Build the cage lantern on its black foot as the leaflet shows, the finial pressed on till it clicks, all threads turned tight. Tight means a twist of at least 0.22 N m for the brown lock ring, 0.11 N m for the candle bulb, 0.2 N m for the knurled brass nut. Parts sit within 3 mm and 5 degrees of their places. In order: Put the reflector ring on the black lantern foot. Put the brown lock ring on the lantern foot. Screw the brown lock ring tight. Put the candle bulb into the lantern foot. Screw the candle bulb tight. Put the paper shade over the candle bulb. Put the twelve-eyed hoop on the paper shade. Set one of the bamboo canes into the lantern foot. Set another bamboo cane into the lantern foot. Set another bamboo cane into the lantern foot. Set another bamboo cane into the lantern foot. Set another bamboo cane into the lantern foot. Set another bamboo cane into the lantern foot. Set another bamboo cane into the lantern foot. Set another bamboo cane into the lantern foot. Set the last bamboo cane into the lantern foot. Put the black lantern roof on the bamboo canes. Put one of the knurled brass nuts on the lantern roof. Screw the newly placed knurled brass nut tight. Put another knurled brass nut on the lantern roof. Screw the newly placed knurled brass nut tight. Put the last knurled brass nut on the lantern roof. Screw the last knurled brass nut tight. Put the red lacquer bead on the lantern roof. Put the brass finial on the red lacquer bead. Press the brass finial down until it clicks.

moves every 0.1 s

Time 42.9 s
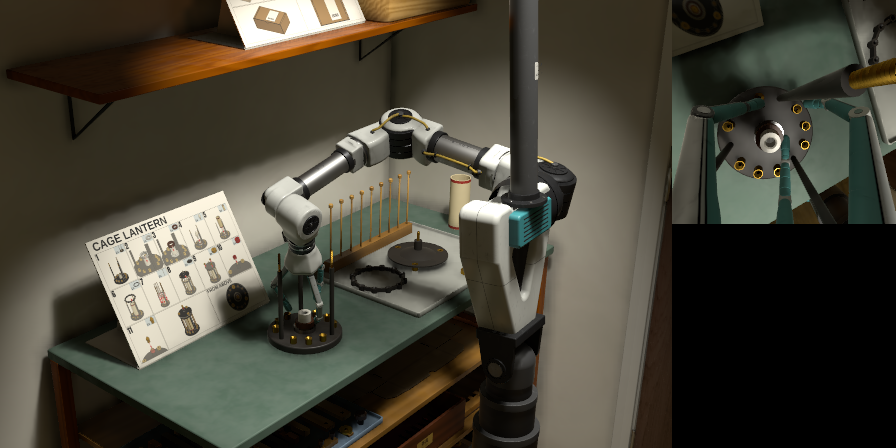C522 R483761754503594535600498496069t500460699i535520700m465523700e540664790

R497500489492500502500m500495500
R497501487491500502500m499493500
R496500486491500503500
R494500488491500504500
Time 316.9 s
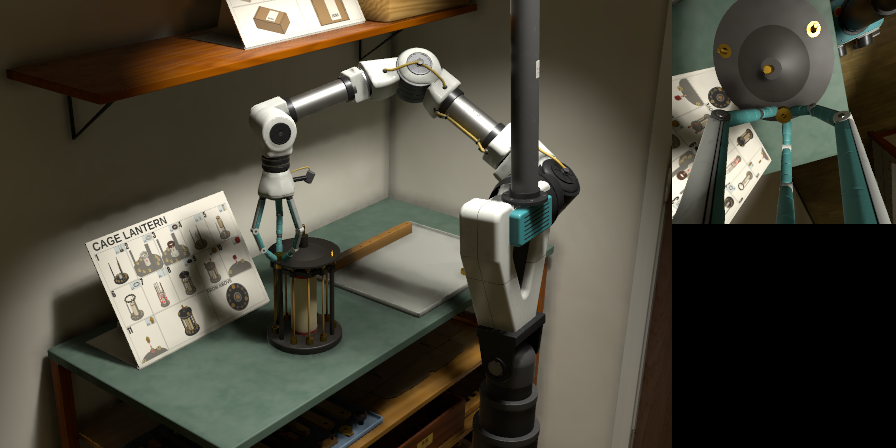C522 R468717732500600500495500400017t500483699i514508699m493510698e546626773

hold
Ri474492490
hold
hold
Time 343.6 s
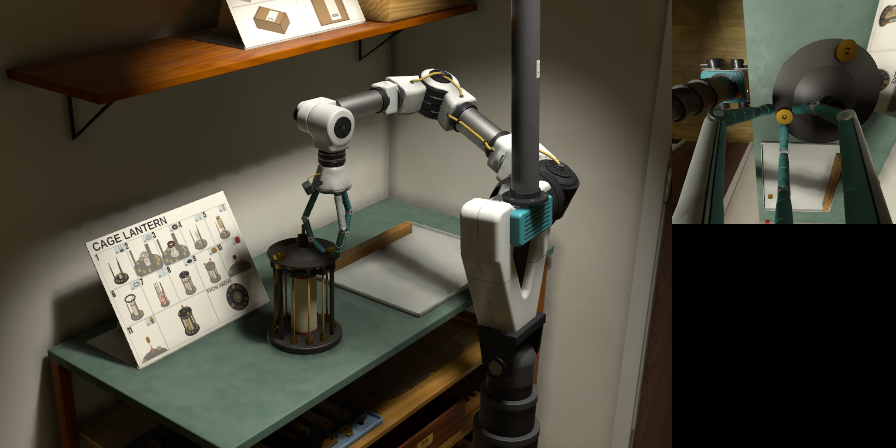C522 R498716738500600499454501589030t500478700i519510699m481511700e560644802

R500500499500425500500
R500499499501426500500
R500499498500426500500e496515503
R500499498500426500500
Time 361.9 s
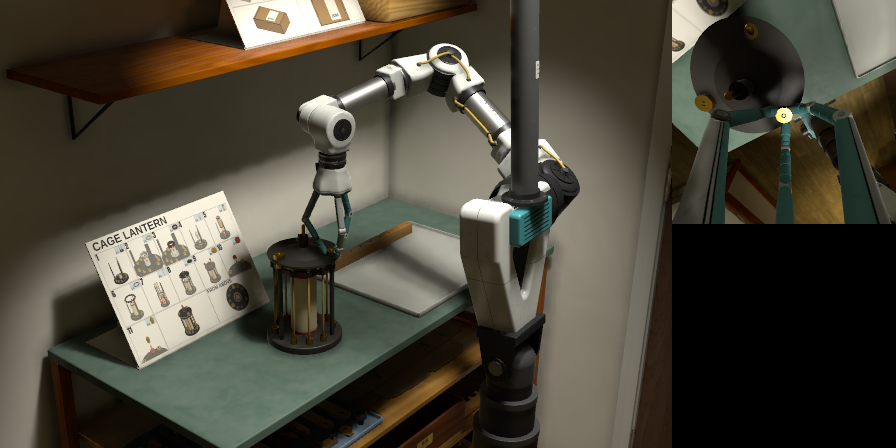C522 R498717737500600500598500482017t500484699i516505699m491509698e564628795

Ri472490489m518479490
hold
Ri471491489m517478489
hold
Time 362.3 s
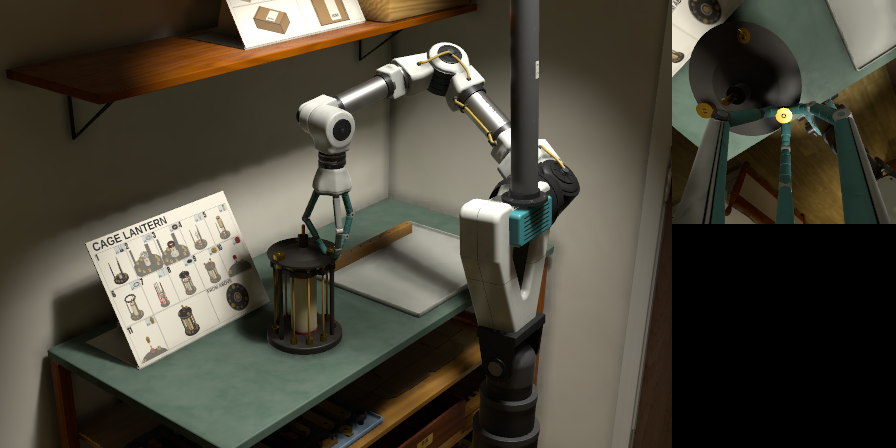C522 R498717737500600500596500473017t500484699i516506699m491509699e564628795

R501498499500509500500t501521493i471492489m517477489
R501498499500525500500
R501498499500531500500t501521493m516476489
R501498499501524500500
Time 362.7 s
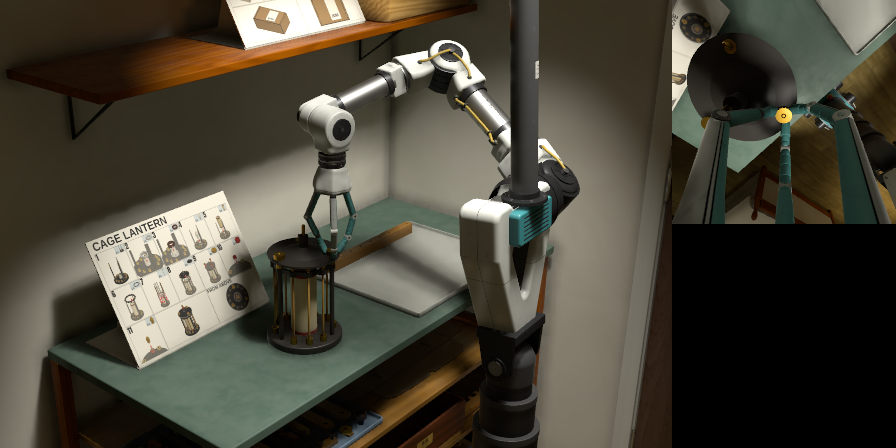C522 R498717737499600500587500451017t500484699i516506699m489507699e565626794

hold
R502499499t501521493i470492489m520485490
Rt501521493m522488491
Rt501521492i470492488m522489490
R502499499500502499500
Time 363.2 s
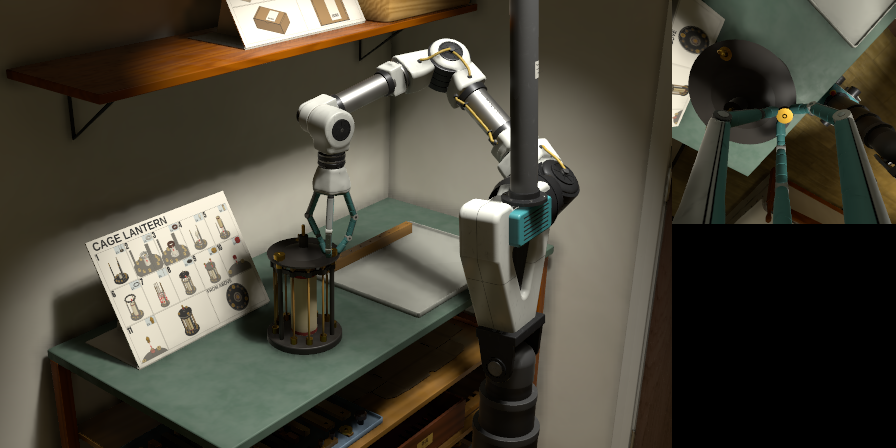C522 R498717737499600501584501446017t500485699i516507699m487501698e565625793

R502499499500510499500t501520493m522489490
R503499499500517499500e502494497
R503499499500516500500t501520493m523489490
hold
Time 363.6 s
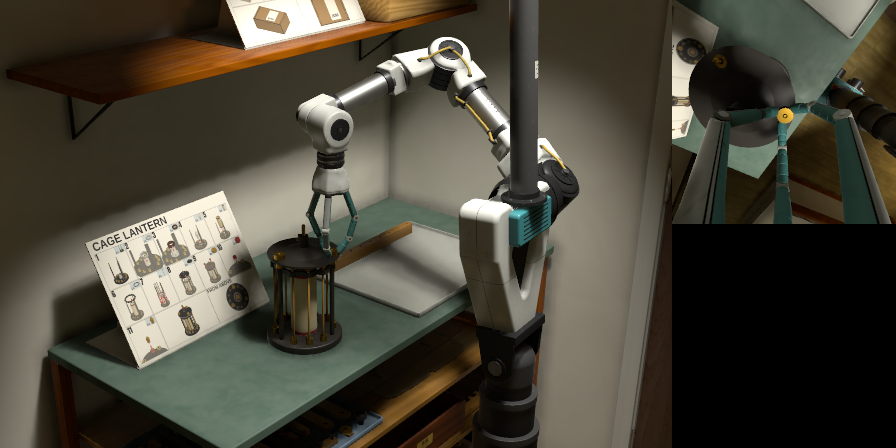C522 R498717737500600500576500435017t500485699i517506699m488504698e565624792

hold
Rt501519493i468494488
hold
hold
R503499499500508499500t501519493i467495488m522488490
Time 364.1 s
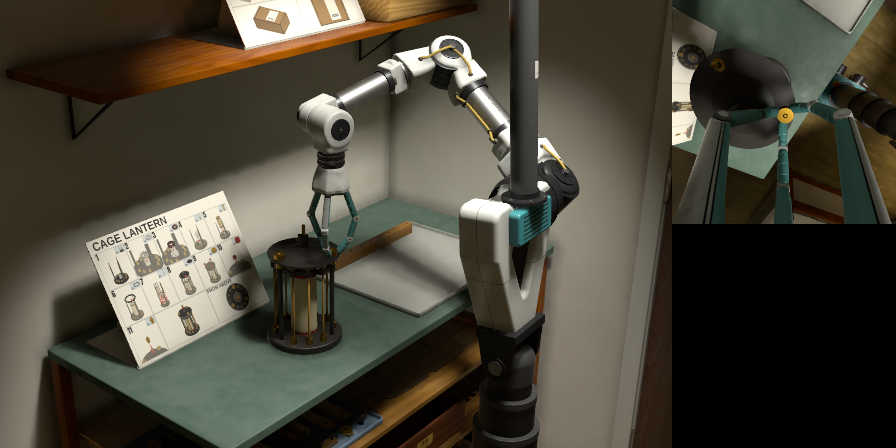C522 R497717737499600500574501433017t500486699i517506699m489504698e565623792

R503499499500514499500
R503499498500514499500
Rt501519493i466496487m522488490
R504499498t501519493
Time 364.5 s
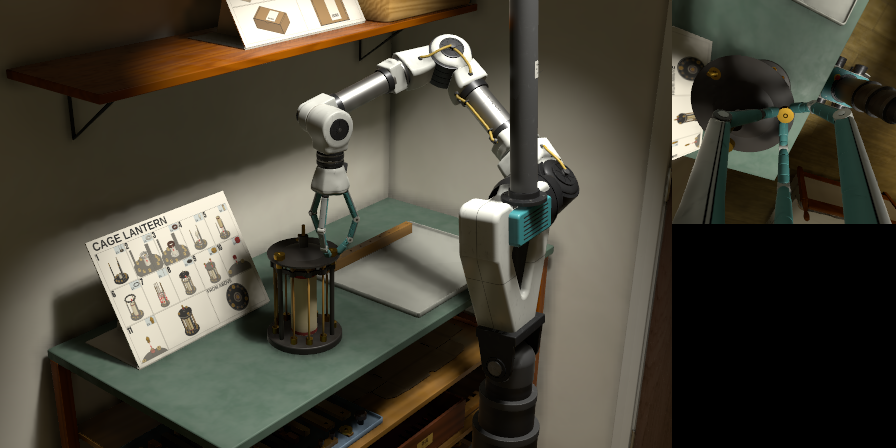C522 R497717737500600500565500424017t500486698i518505699m489505698e565622791

Rt501519493i465497487
Rt501518494m522487490
Rt501518494
R504499498501505500500t501518494i464498487
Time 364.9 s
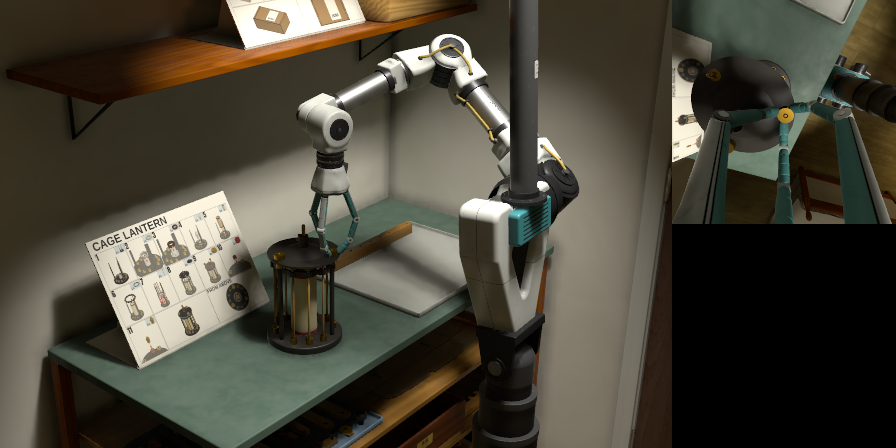C522 R497717737500600500564500423017t500486698i518506699m489506698e565622791

R504499498501512500500t501518494
R504499498500515500500t501517494m522486490
R504499498500511499500t502517494i464498487
R504499498500506499500t502517494
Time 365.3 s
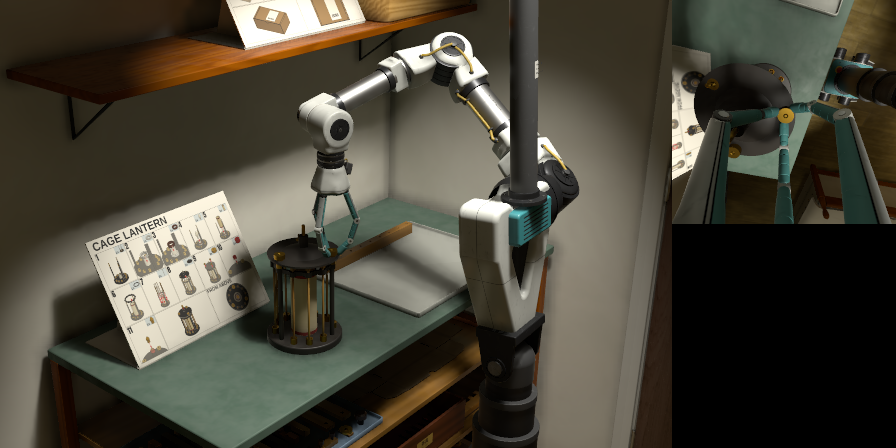C522 R497717737499600500554501416017t500486698i517506699m489507699e566621791

Rt502517494i463499486
Rt502517494i464499487m523484489
Rt502516494
R502499496500501500500t502516494m526484488
